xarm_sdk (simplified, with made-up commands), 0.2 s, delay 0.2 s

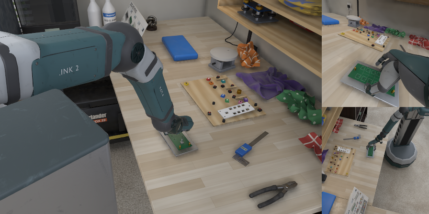R 284 -637 44, 48 -14 -87, -31 -95 -2, 44, tips 15 6 121, 15 88 121, 6 43 74. Base. Camera -286 -38 761, 60 -54 -59, -66 -75 2
arm.set_servo_cartesian([283.8, -637.4, 43.6, -178.6, -30.0, -18.5])
arm.set_gripper_position(393)
arm.move_thumb(15.1, 6.5, 120.6)
arm.move_index(14.7, 88.2, 121.2)
arm.move_middle(6.1, 43.5, 74.4)
base.move(0.0, 0.0, 0.0)

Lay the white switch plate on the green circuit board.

arm.set_servo_cartesian([295.8, -660.6, 65.8, -178.6, -29.9, -18.5])
arm.set_gripper_position(396)
arm.move_thumb(15.1, 5.4, 120.6)
arm.move_index(14.9, 87.8, 121.2)
arm.move_middle(6.1, 43.5, 74.5)
